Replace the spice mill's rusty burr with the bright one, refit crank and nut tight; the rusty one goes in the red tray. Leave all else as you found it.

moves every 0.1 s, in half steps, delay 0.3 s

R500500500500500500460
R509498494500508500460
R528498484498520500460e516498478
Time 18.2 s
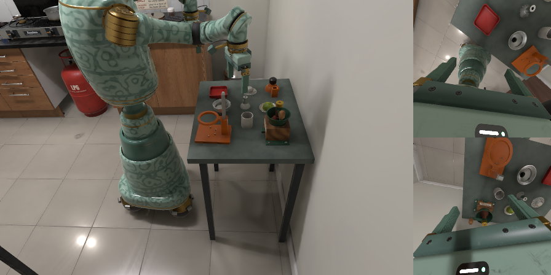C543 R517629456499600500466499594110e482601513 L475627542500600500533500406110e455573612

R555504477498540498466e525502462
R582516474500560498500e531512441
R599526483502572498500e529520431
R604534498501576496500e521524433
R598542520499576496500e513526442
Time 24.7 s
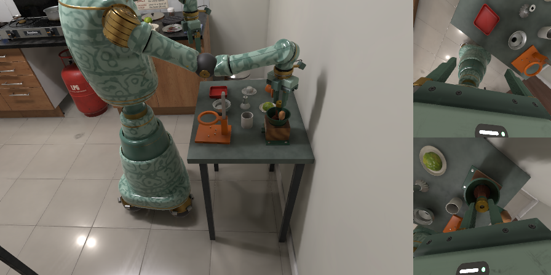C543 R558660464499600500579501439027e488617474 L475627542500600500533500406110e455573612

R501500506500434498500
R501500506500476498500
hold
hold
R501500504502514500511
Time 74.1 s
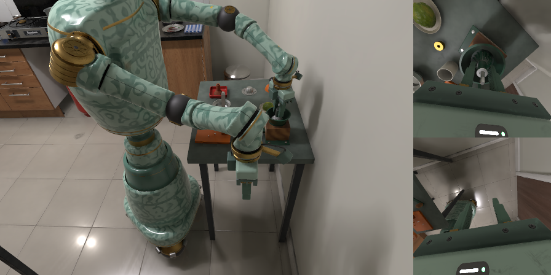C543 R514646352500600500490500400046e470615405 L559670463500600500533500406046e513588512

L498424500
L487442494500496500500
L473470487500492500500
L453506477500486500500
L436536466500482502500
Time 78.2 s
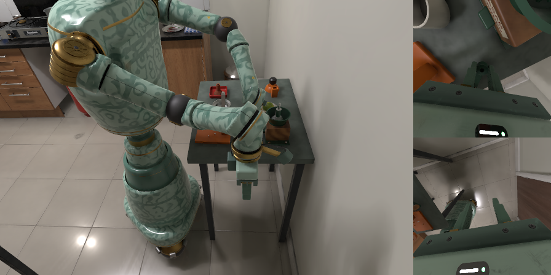C543 R514646352500600500490500400046e470615405 L532687448501600500563500423025e511590506

L548418527500448500500
L555422530500444500500
L559430531500440500500
L563436532500436500500
L559452531502438500500
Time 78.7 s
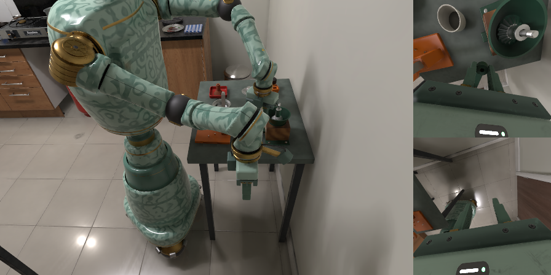C543 R514646352500600500490500400046e470615404 L542664454500600500588500453025e514574512

L550470527500448500500
L536490519500462498500
L521506512500478498500
L507512505500490500500
L502508502
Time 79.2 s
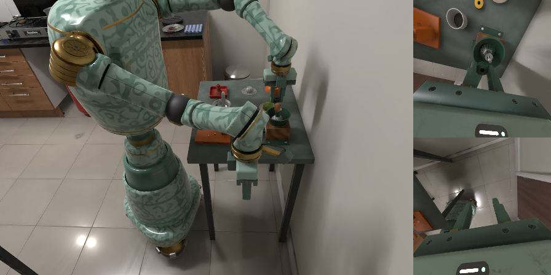C543 R514646352500600500490500400046e470615404 L558651462500600500600500505025e514570513

hold
hold
hold
hold
L498504500
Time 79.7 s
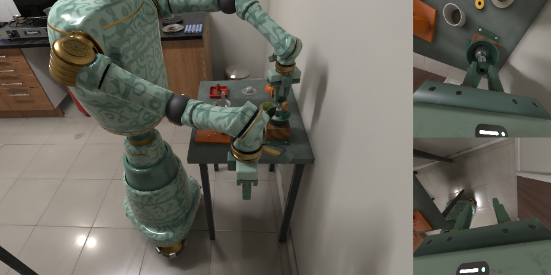C543 R514645352500600500490500400046e470615404 L560653463500600500599500512025e514572513

L498510500
L500512500
L500510500
L498508498
L498506500
hold
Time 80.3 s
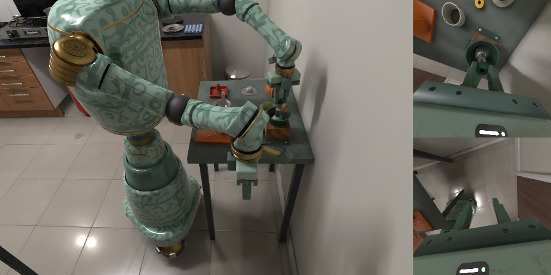C543 R514646352500600500490500400046e470615404 L560656463500600500599500512025e514574512

L500500500
hold
hold
L498504502
L498510502
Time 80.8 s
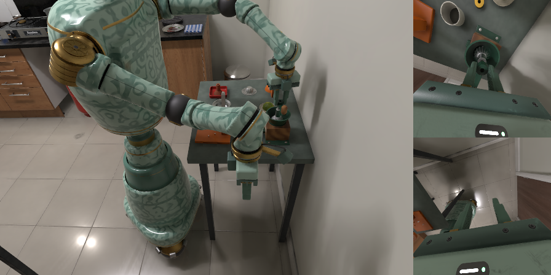C543 R514646352500600500490500400046e470615404 L560657462500600500599500512025e514574512

L498512500
L500510498
hold
hold
hold
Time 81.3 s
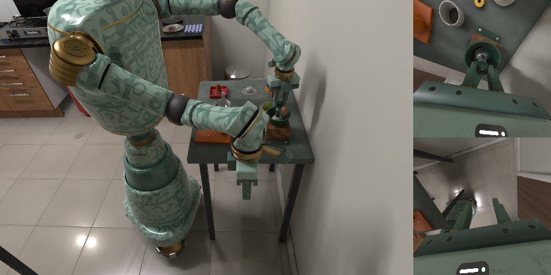C543 R514646352500600500490500400046e470615404 L560660462500600500599500512025e514576511

L498506502
L498514502
L500516500
L500510500
L498504500
L498500500
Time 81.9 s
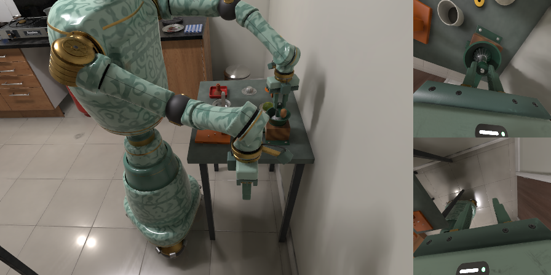C543 R514646352500600500490500400046e470615404 L560662463500600500599500512025e514578511

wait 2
L498500500502500500521
L498496500e499492494
L500484500e500482498
L500468500
L498456500
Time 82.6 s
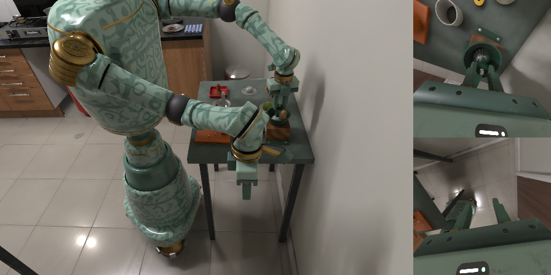C543 R514646352500600500490500400046e470615404 L560663463500600500599500512045e514578510

L498448502500502500500
L492456514498510500500
L483476530498522500500
L473510552500538500500
L464540568500550500500
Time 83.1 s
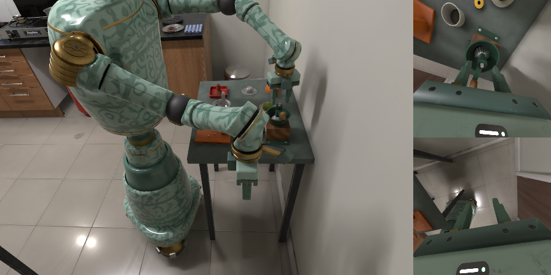C543 R514645352500600500490500400046e470615405 L560653463500600500599500511046e514570514

L462560575500556502500
L462572575500554502500
L463578570500552502500
L466580566500548500500e491552559
L472578554500540500500e489554547
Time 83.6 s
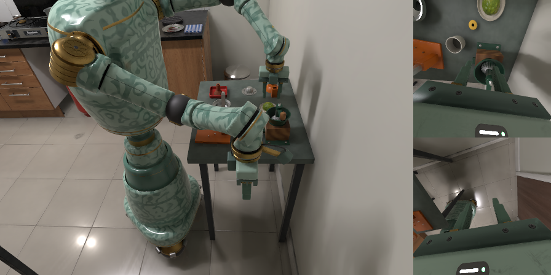C543 R514646352500600500490500400046e470615405 L552661479500600500595500470046e515572533

L478572545500532500500
L485552527500520500500
L492534512500510500500
L497516505
hold
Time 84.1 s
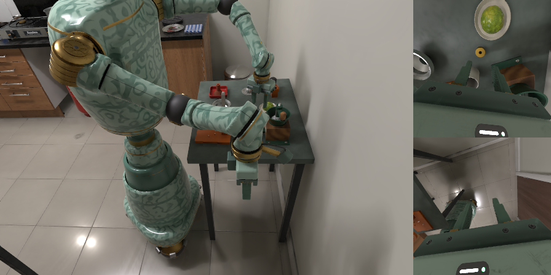C543 R514645352500600500490500400046e470615405 L545682494500600500577500437046e512584544

hold
hold
hold
L507516503
L511532506
L507542507
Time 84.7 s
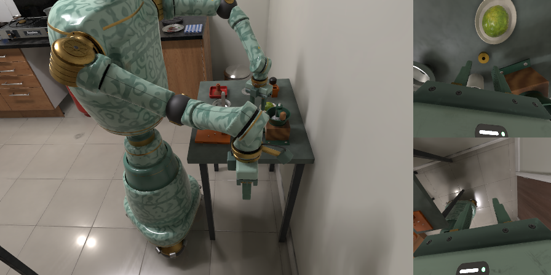C543 R514645352500600500490500400046e470615405 L544685495500600500576500435046e512586544

L503542504
L498536500
L498524500
hold
L500502500
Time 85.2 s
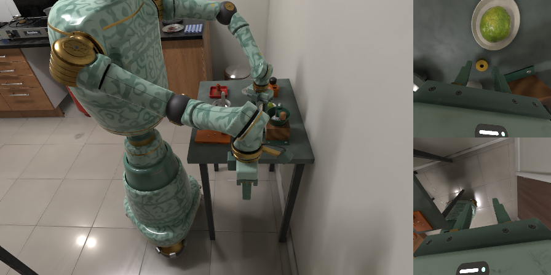C543 R514646352500600500490500400046e470615405 L546694496500600500576500435046e511594540

hold
hold
L500498498500500500460
L500498500500500500460
L498498500500500500460
hold
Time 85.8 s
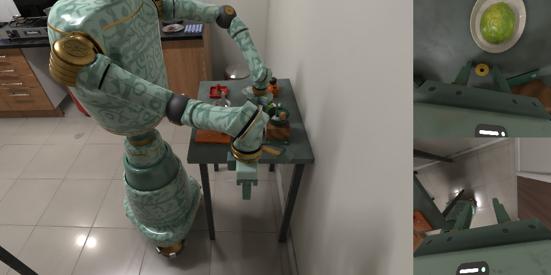C543 R514645352500600500490500400046e470615405 L546697496500600500576500435046e511595540

L500498500
L500488500
L500472498
L500448498500498500500
L501426494
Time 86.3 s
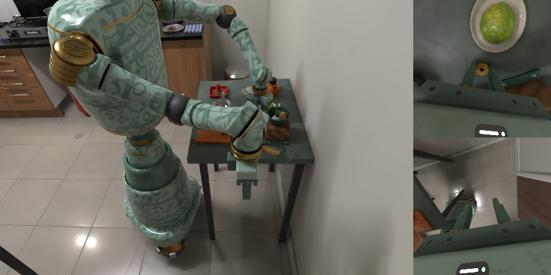C543 R514646352500600500490500400046e470615405 L546697496500600500576500435028e511594540

L506412487500496502500e506440511
L510408478500492502500e508440498
L514410467500488500500
L518416456500484500500
L524424444500482500500
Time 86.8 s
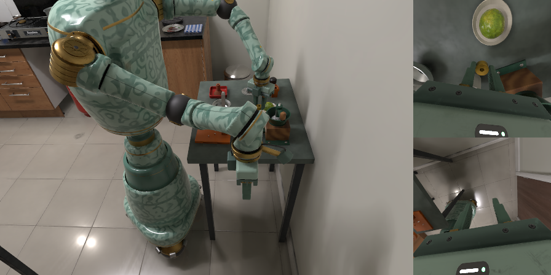C543 R514645352500600500490500400046e470615405 L547679494500600500577500437028e513581543

L528432433500478500500
L532446426500476500500
L534456424502476500500
L529470429500476500500
L525480438500480498500
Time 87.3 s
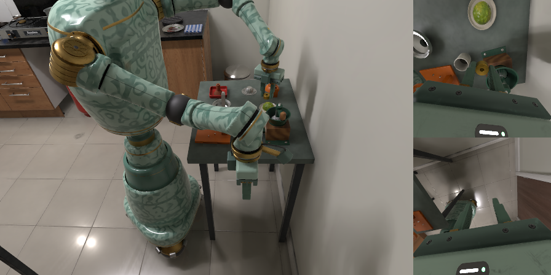C543 R514645352500600500490500400046e470615405 L553658479500600500587500451028e515572531

L518490456500486498500
L513494473500490498500
L506496489
L502498498
hold
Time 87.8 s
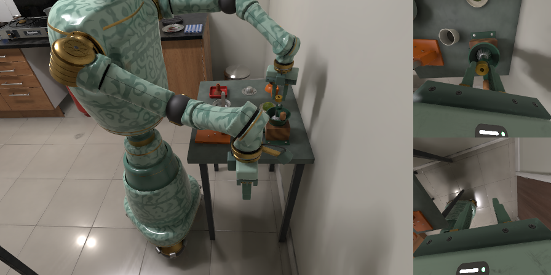C543 R514646352500600500490500400046e470615405 L559653463500600500594501467028e514574515

hold
hold
L498506502
L496512503
L498514502
L498512500
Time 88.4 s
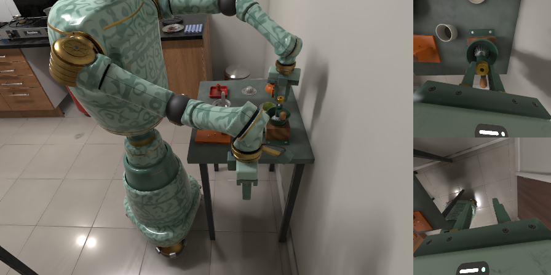C543 R514646352500600500490500400046e470615405 L560653462500600500595500469028e514574514

L498510500
L498506500
hold
L500500500
hold
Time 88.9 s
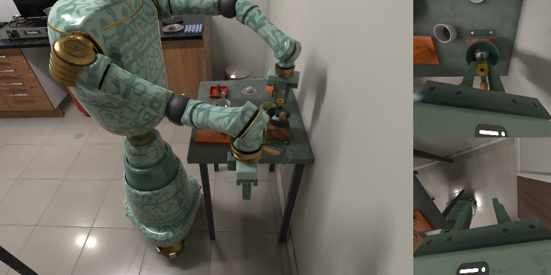C543 R514646352500600500490500400046e470615405 L560656463500600500595500469028e514576514

hold
L498504500500516500500
L498508500500536500500
L500506500500568500500
L500504500500596502500e498512500
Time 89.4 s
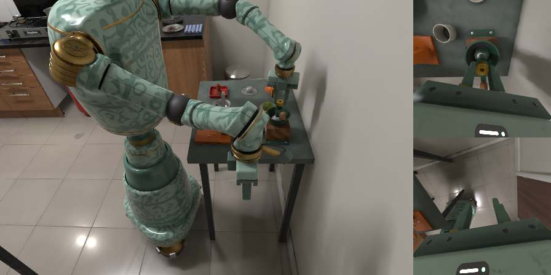C543 R514646352500600500490500400046e470615405 L560657463500600500594500467028e514577514

L498504500500608502500
L498504500500612502500
L498504500500614502500
L498504500500612502500
L498504500500612502500e498514502
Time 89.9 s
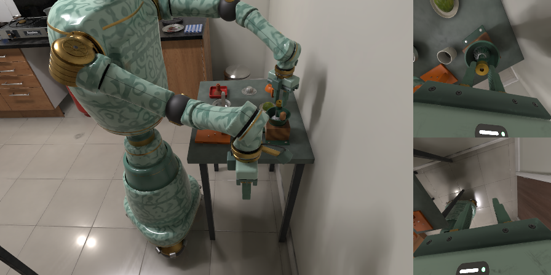C543 R513645352500600500490500400046e470615405 L560657463500600500545500411028e514580515

L498504502500612502500
L498504502500612502500
L498504502500614502500
L498504502500614502500e498512500
L500504502500612502500
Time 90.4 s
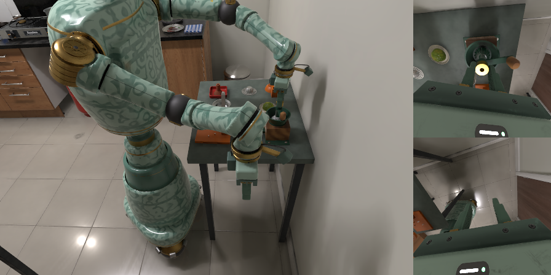C543 R513646352500600500490500401046e470615404 L560657463500600500437500422028e514584517

L500504502500612502500
L500502502500612500500
L500502502500612500500
L500502502500612502500e498508498
L500502502500614502500
